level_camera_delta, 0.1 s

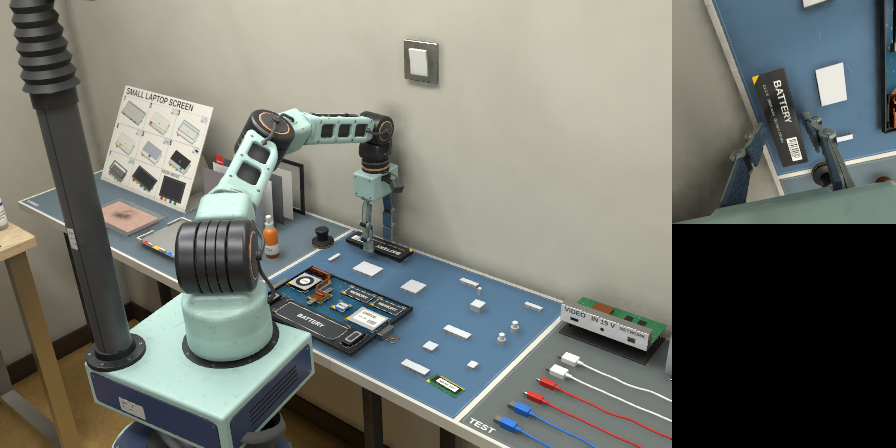R 51 838 1563, 0 100 1, -67 1 -74, 61. Base. Camera 1655, -3 45 89, 100 6 0

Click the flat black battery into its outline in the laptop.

R500500500500500500483 B500500500
